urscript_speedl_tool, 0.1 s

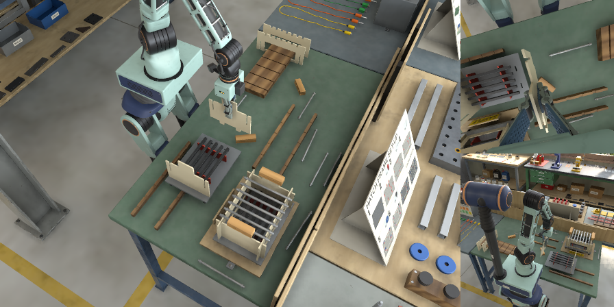R -3 1061 927, 1 100 3, 50 -3 87, 3. Base. Camera 1231, 0 82 58, 100 0 0

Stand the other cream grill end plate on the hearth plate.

speedl(in_tool([0.036, -0.202, 0.022, -0.04, 0.00, 0.00]), a=5)
rq_move(255)
set_base([0.000, 0.000, 0.00])
